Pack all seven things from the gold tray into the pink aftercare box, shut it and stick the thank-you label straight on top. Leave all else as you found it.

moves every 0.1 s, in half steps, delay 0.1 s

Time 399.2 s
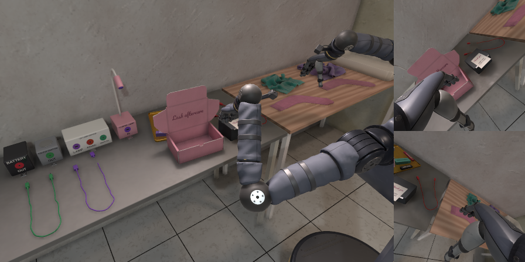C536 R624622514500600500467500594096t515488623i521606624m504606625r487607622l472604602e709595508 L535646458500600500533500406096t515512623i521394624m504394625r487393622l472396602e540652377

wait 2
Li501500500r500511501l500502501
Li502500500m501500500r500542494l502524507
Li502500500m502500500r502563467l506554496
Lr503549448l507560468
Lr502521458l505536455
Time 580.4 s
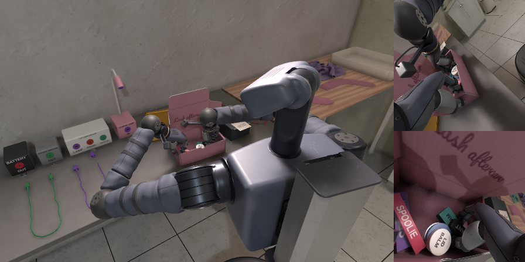C536 R510690485510599486502514599036t515519625i524575626m506567626r490540566l479539560e586638474 L476680462492598515413500452005t515462624i524443626m506442626r490457556l478458551e425663381

Rt500507499i500495499m500498499r500500499l500500499
R501500503t500512498i500494499m500496498r500500497l500500497
R500500504t500513498i499494499m500494498
R497498507t501510498i499495499m500495498r500500497l501500497
R494498510t501507499i500496500r500500497
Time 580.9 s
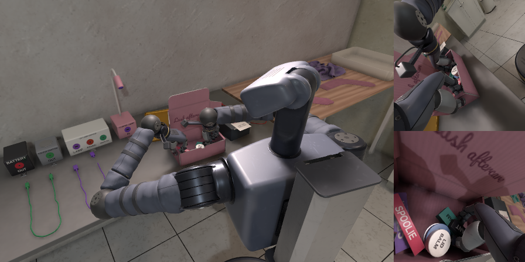C536 R510690485510599486502514599032t515522624i523572625m506567625r490540563l479539556e586638474 L476680462492598515413500452005t515462624i524443626m506442626r490457556l478458551e425663381

R490498513r500500497l501501498e492492499
R487500516r500500497l500500498e492488499
R487500516t501508499m500496499r500500497l500500498e488496498
R490500513e494502498
R495500509e496500499
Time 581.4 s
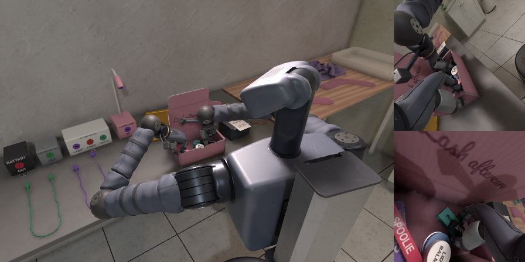C536 R507690489509599486501514599032t515522624i524571626m506567625r491539559l479539553e584636473 L476680462492599515413500451005t515462624i524443626m506442626r490457556l478458551e425663381

Ri499497499r499501499l500501499
hold
R500500500
Rt502508498r500502499l500501499
Rt501505499i500498500m500498499r500501500
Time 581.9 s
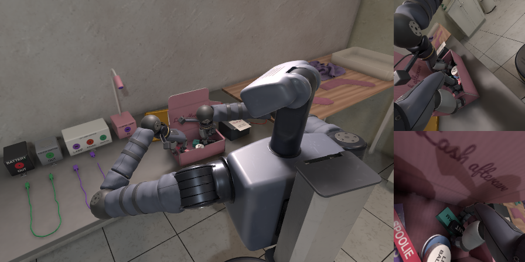C536 R507690490509599486501514599032t515522624i524572625m507567625r490541558l479541552e583636473 L476680462492599515413500452005t515462624i524443626m506442626r490457556l478458551e425663381

R500498500t500501500i500499500m500499500r500499500l500499500
R501496498t500499500i500501500m500501500l500499501
R501494498t500497500i500503500m500503500
R500488500t500496500i500504500m500504500
R500480500t500494500i500507500m500510500r500500502l501500501
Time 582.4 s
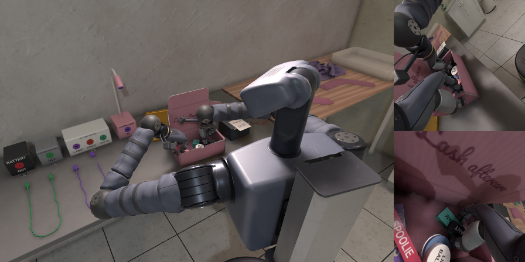C536 R507689490509599486502514599039t515519624i524575625m507570626r490540558l478540552e583636473 L476680462492599515413500452005t515462624i524443626m506442626r490457556l478458551e425663381

R500474500i500504500m500509500r500500503l500500503
R500472500r500499503l500499503
R501468498500494500500t500499500r500501505
R500460496499484502500r500501504l501500502
R500460494500476504500r500501503l501500502
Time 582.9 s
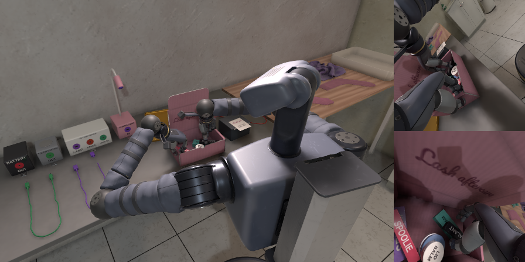C536 R506680489509599486496514599050t515514624i524579625m507579626r490540564l478539556e584632474 L476680462492599515413500452005t515462624i524443626m506442626r490457556l478458551e425663381

R498470493502470505500r500500502
R497482492500466504500l500500502 Lt504481493m499509496
R498486493501464503500r500500501
R499488491502464505500l500500502e526490506
R497490490502464505500
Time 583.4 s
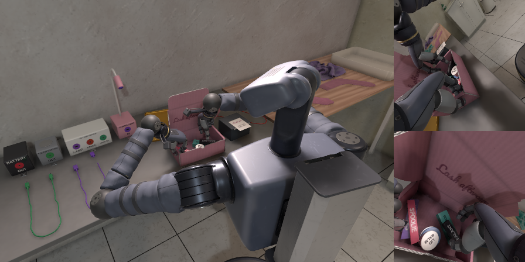C536 R506675488509599491465512593050t515514624i524579625m507579626r490540566l478539559e591629476 L476680462492599515413500452005t515462624i524443626m506442626r490457556l478458551e425663381

R497490490500466504500
R497492490500466504500
R495494490500464504500
R495496490502464505500
R494496487502464505500
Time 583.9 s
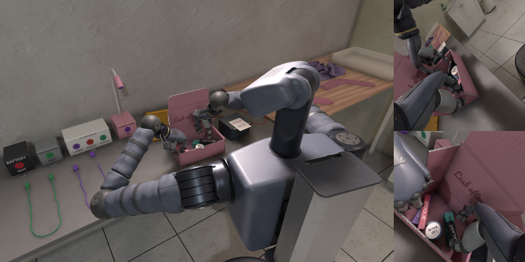C536 R505673485507600495436508577050t515514624i524579625m507579626r490540566l478539560e598630477 L476680462492599515412500452005t515462624i524444626m506442626r490457556l478458551e425663381

R494498487500466504500
R494500487500466504500
R494502489500466504500
R494500489502464505500e517506500
R494500487502464507500e517504500
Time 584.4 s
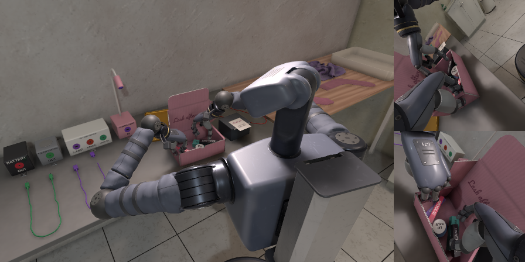C536 R503673482504600498415505552050t515514624i524579625m507579626r490540566l478539560e602632477 L476680462492599515412500452005t515462624i524444626m506442626r490457556l478458551e425663381

R494502487500466504500
R494504487500466504500
R492502488500464504500
R494502489500466504500
R495500490500470504500
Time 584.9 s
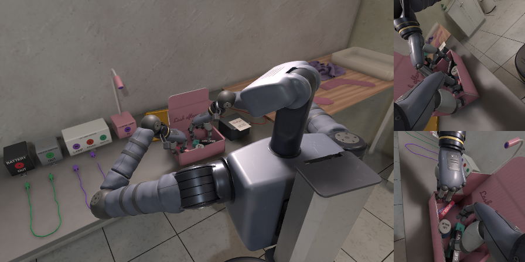C536 R501673479500600500402500522050t515514624i524579625m507579626r490540566l478539560e604635477 L476680462492599515412500452005t515462624i524444626m506442625r490457556l478458551e425663381

R497502492501478503500
R498502495501488503500
R499500497
hold
Lt503481493
hold
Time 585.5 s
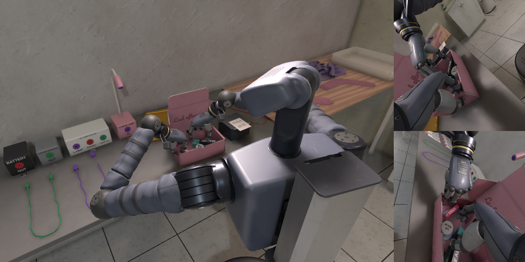C536 R500674478498600500401498511050t515514624i524579625m507579626r490540566l478539560e604636476 L476680462492599515412500452005t515462624i524444626m506442626r490457556l478458551e425663381

R500502500496500499500t500493500i500508500m500507500
R501506498490504498500
R500512496490504498500m500506500
R501518498494502500500
R501524498
R500530500
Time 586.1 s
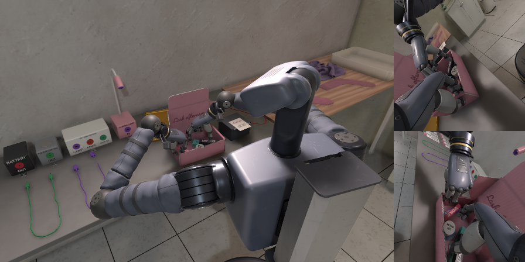C536 R500677477499600494401500513064t515507625i524587625m507587626r490540566l478539560e604639476 L476680462492599515413500452005t515462624i524444626m506442626r490457556l478458551e425663381

R500532500
R500536500
R501536498
R502532501e501510498
R502528501
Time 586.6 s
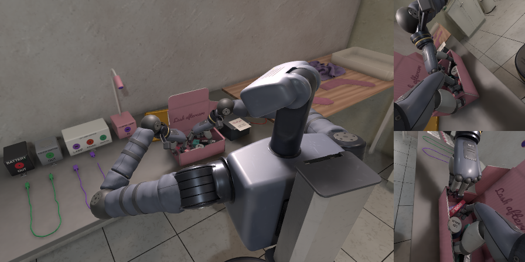C536 R500686477499600494401500513064t515507625i524587625m507587626r490540566l478539560e604643475 L476680462492599515413500452005t515462624i524444626m506442625r490457556l478458551e425663381

R500522500
R501516498
hold
hold
hold
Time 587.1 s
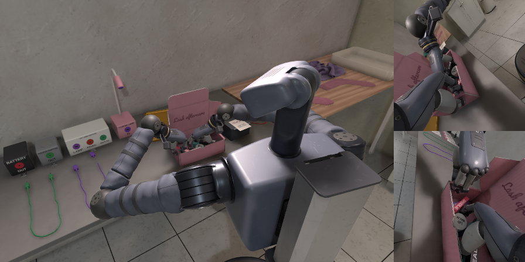C536 R500690477499600494401500513064t515507625i524587625m507587626r490540566l478539560e605645475 L476680462492599515413500452005t515462624i524444626m506442625r490457556l478458551e425663381

Rt500505500i500495500m500495500
hold
R498502499t500505500i500495500m500495500
Rt500504500i500495500m500495500
R500500500t500504500i500495500m500494500
Rt500504500i500499500m500494500
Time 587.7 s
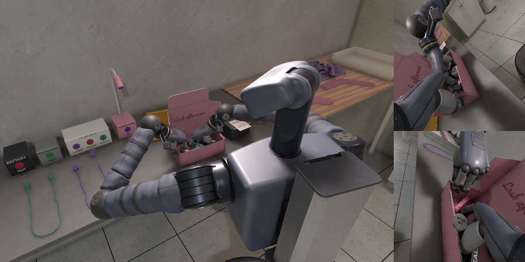C536 R500690477499600494401500513050t515514625i524579625m507578626r490540566l478539560e604645475 L476680462492599515413500452005t515462624i524444626m506442625r490457556l478458551e425663381

Rt500504500i500501500m500494500
Rt500499500m500494500
Rt500502500i500498500m500498499 Lt502481493
Rt501507499i500496499m500497498r500500499l501500499
Rt501513498i499494499m500496498r500500497l501500497
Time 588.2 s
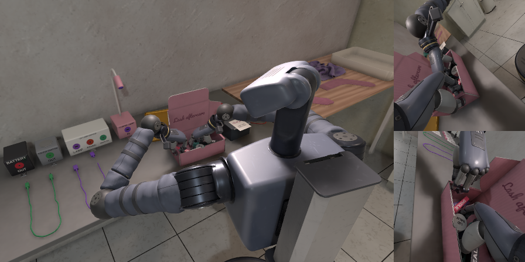C536 R500690477499600494401500513046t515515625i524578625m507574625r490540566l479539559e604645475 L476680462492599515413500452005t515462624i524444626m506442625r490457556l478458551e425663381

hold
Rt500512499i499494500m499494499r500500497l501500497
Rr500500497
Rr500500497l500500498
Ri500493499r500500497l500500498
